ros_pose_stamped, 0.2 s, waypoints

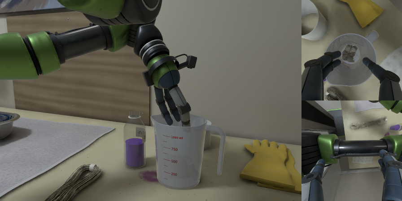R 241 -241 470, 0 0 -100, 100 0 0, 126, tips 0 -75 146, 12 74 147, -12 74 147. L 636 -299 142, 22 -27 -94, -77 -64 0, 52, tips 0 35 146, 12 -34 147, -12 -34 147. Camera 137 -435 286, 91 37 -19, 38 -92 1
right_pose: {position: {x: 0.2410, y: -0.2415, z: 0.4703}, orientation: {x: -0.707, y: -0.707, z: 0.000, w: 0.002}}
right_gripper: {position: 0.1261}
right_thumb: {thumb_x: 0.0000, thumb_y: -0.0748, thumb_z: 0.1456}
right_index: {index_x: 0.0115, index_y: 0.0736, index_z: 0.1467}
right_middle: {middle_x: -0.0115, middle_y: 0.0736, middle_z: 0.1468}
left_pose: {position: {x: 0.6360, y: -0.2987, z: 0.1424}, orientation: {x: 0.892, y: -0.417, z: 0.159, w: 0.074}}
left_gripper: {position: 0.0519}
left_thumb: {thumb_x: 0.0000, thumb_y: 0.0353, thumb_z: 0.1455}
left_index: {index_x: 0.0115, index_y: -0.0338, index_z: 0.1469}
left_middle: {middle_x: -0.0115, middle_y: -0.0337, middle_z: 0.1468}

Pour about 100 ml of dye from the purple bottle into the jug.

right_pose: {position: {x: 0.2409, y: -0.2416, z: 0.4703}, orientation: {x: -0.707, y: -0.707, z: 0.000, w: 0.001}}
left_pose: {position: {x: 0.6359, y: -0.2966, z: 0.1767}, orientation: {x: 0.892, y: -0.417, z: 0.159, w: 0.074}}
left_gripper: {position: 0.0948}
left_thumb: {thumb_x: 0.0000, thumb_y: 0.0605, thumb_z: 0.1456}
left_index: {index_x: 0.0115, index_y: -0.0590, index_z: 0.1469}
left_middle: {middle_x: -0.0115, middle_y: -0.0589, middle_z: 0.1468}
